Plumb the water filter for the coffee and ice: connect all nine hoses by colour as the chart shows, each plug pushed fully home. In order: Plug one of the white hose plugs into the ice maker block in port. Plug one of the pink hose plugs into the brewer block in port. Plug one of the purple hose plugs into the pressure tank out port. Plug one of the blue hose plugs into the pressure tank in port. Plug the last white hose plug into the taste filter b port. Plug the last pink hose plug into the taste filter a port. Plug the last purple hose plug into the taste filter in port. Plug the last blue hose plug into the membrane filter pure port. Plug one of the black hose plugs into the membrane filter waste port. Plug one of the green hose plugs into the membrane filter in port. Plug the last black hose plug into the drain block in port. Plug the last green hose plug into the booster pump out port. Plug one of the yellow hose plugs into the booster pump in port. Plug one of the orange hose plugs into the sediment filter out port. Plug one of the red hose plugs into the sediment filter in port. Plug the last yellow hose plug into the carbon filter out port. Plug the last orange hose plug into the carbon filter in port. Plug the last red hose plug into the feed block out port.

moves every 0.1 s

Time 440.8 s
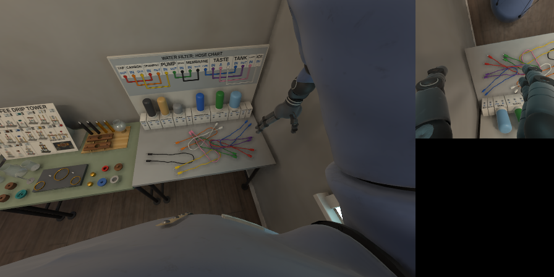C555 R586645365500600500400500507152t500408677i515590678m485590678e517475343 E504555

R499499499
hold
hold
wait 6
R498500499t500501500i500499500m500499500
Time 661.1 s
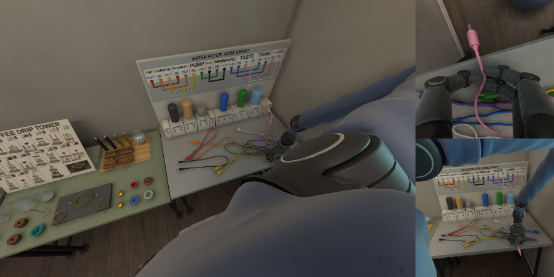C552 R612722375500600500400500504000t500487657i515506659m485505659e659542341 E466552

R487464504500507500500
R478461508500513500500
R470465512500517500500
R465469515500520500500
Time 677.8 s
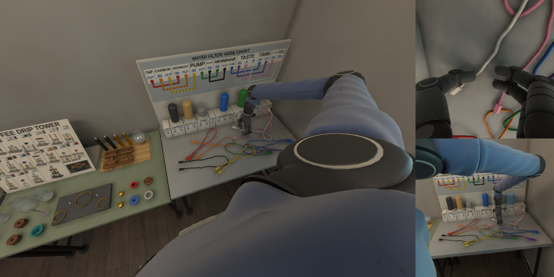C552 R568722442501600500536500407032t500472659i515527660m485527660e629578371 E466552

R500481498
R500476499
R500474499
R499482499
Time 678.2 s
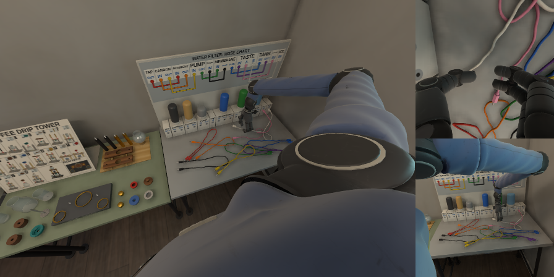C552 R568712442500600501536500407032t500472658i515527660m485527660e632574370 E466552

hold
hold
hold
R500489498500508500500t500503500i500496500m500497500
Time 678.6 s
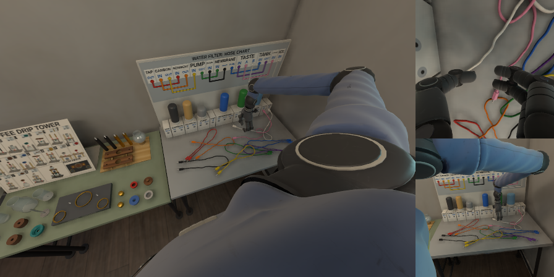C552 R568711442501600500536500407032t500472658i515527660m485527660e632573370 E466552

R501480497501517500500t500503499i500497499m500497499
R506476495502524500500t500502500i500497500m500497500
R510477492502530501500t500503499i500497499m500497499
R518484487502532501500t500501500i500499500m500499500
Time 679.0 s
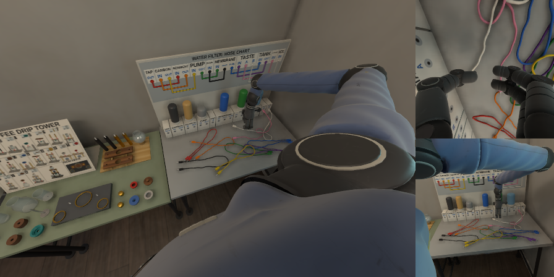C552 R569703441500600502507502400027t500475658i515524660m485524660e637569366 E466552

R525491483502533500500t500502499i500497499m500497499
R529495481502533500500t500499501i500500501m500501501
R531498480502533500500
R531498480502532500500
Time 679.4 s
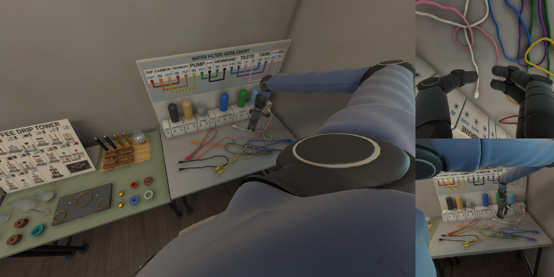C552 R582701433502600505452506413024t500476658i515523660m485523660e646562358 E466552

R530498479501532499500i500501500
R530498479501532499500
R531498480502533499500
R532498479501533499500
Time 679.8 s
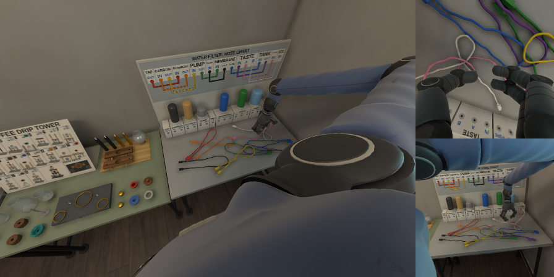C552 R596700424507600505415508448026t500475659i515523660m485523660e653555351 E466552

R531498479501532499500
R531498480501533498500
R530498481501533498500
R530498480500533498500
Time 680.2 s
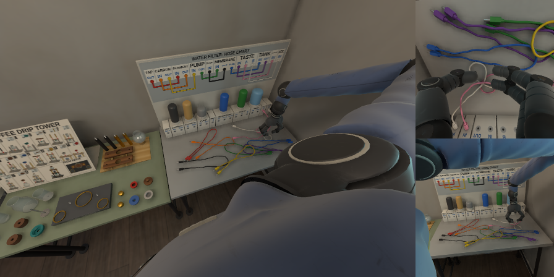C552 R609700417510599503401511490026t500475659i515523660m485523660e657549345 E466552

R530498480500532499500
R532498480500533499500e507493490
R531498480500533498500e506496491
R531498480499533498500
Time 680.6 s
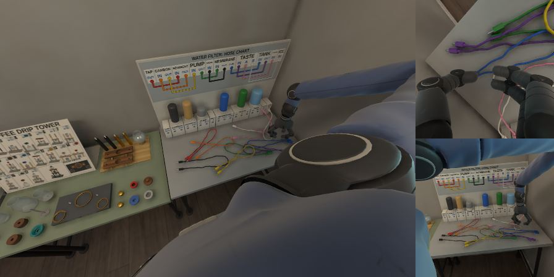C552 R624700408513599496412513545026t500475659i515523660m485523660e660545340 E466552

R532498480499533499500
R531498480499532499500
R531498480499532499500
R530500480499533499500
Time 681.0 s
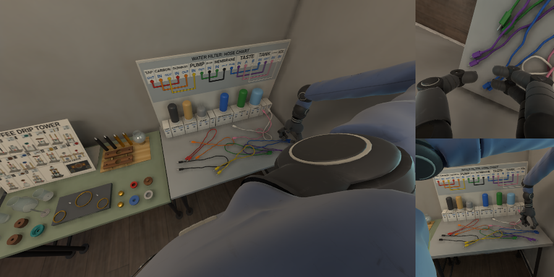C552 R639701399511599488445516582026t500475659i515523660m485523660e663540335 E466552

R529501482499533499500
R523508485498533499500
R516516490498532500500
R509525495498531500500
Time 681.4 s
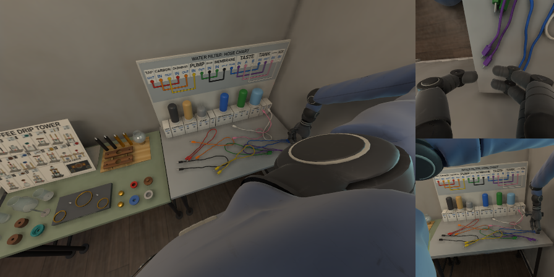C552 R649705393504598481493519598026t500475659i515523660m485523660e663539334 E466552

R504528498499529500500
R501524498500524500500
R500516498500516500500
R500506498500508500500
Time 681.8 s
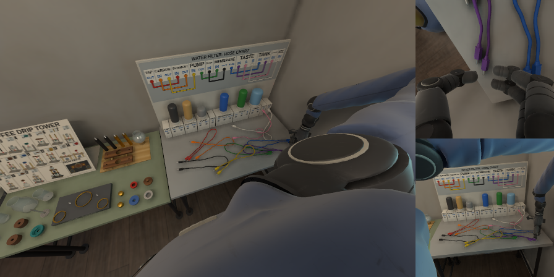C552 R650716392497598479529521594026t500475659i515523660m485523660e661545338 E466552

R500500499
R499498499
hold
hold
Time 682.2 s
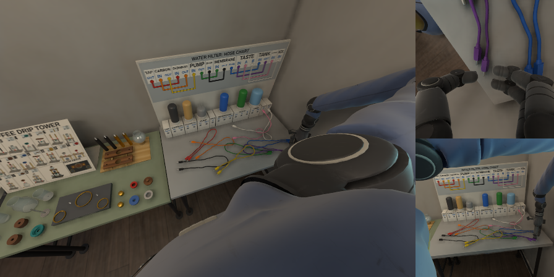C552 R650717392496598479530521593026t500475659i515523660m485523660e661545339 E466552

hold
hold
R499498499
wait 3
R500500499500501500500
R500502498500503500500
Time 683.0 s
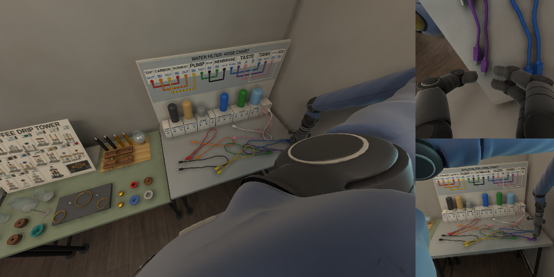C552 R650717392496598479532521593026t500475659i515523660m485523660e661546339 E466552

R500503497500503500500
R500503497501503500500
R500503497501504500500
R501503497500503500500
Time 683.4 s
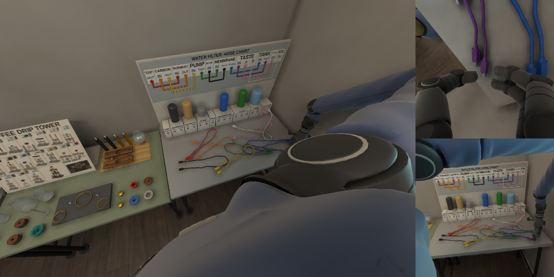C552 R650719392495598480536520591026t500475659i515523660m485523660e661546339 E466552

R500504498
R500504499
R500504499
R500504498
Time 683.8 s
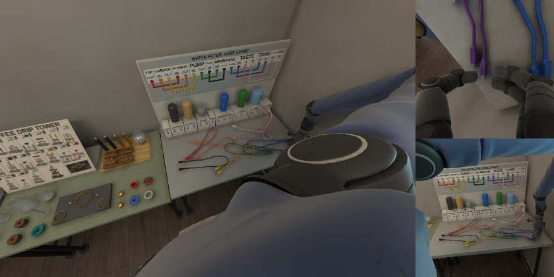C552 R650722392495598480537521591026t500475659i515523660m485523660e660548340 E466552

R500504498
R500504499
R500504499
R499504499
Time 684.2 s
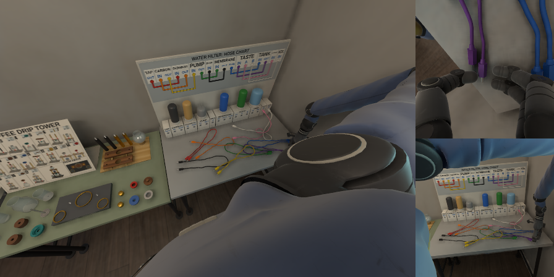C552 R650724391495598480537521591026t500475659i515523660m485523660e659549342 E466552

R499504499
R499504499
R499497498
R499497498m500501501
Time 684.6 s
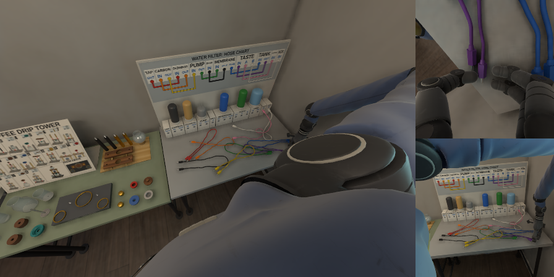C552 R650725392495598480537520591025t500475659i515523660m485523660e659549342 E466552

hold
hold
hold
hold
R501498503500498500500
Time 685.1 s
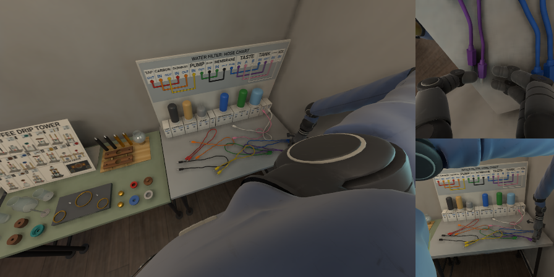C552 R650725392495598480536521591025t500475659i515523660m485523660e659549342 E466552

R503497507500495500500i500501501
R503497509500494500500
R503498509500494500500
R503499509500494500500
